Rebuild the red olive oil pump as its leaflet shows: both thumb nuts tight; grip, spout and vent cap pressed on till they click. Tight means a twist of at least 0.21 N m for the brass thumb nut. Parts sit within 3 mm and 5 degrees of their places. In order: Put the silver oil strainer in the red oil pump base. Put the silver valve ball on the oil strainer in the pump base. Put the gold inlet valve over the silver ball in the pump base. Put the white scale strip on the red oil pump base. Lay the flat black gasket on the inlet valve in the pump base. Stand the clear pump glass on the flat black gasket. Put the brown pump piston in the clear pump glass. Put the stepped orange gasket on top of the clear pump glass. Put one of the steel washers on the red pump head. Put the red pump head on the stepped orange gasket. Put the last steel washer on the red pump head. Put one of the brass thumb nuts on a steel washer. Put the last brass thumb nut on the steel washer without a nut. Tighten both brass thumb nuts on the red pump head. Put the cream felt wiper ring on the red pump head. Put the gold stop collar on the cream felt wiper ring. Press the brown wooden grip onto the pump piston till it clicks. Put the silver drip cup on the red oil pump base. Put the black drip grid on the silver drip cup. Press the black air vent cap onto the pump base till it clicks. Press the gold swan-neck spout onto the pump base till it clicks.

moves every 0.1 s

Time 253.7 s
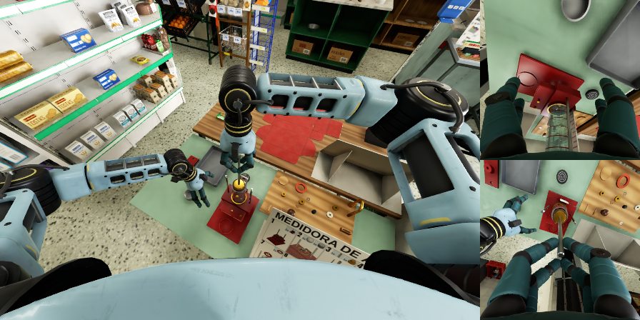C557 R500597308499600492599500487003t518491631i519511631m481506630r481495630e577547302 L465659315526597499503500600112t519566631i519434631m481434631r481566631e395574275

R501505501
R501506500
hold
hold
hold
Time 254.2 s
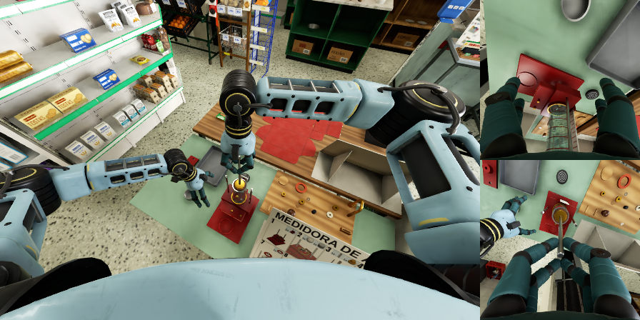C557 R500599309499600492599500487003t518491631i519511632m481506630r481495630e577548302 L465659315526597499503500600112t519566631i519434631m481434631r481566631e395574275

R501499498
hold
hold
hold
R502499500
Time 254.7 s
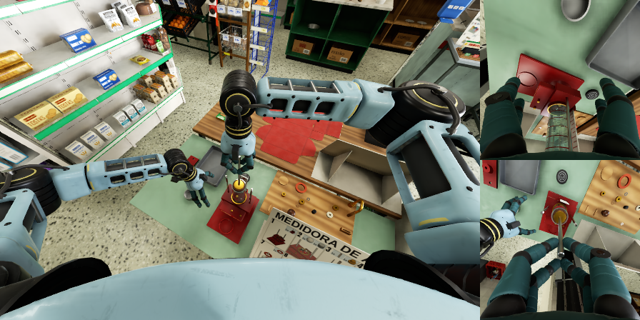C557 R500599309499600492599500487003t518491631i519511632m481506630r481495630e577548302 L465659315526597499503500600112t519566631i519434631m481434631r481566631e395574275

R503500501
R503502501
R502504500
R501504499
R501504498
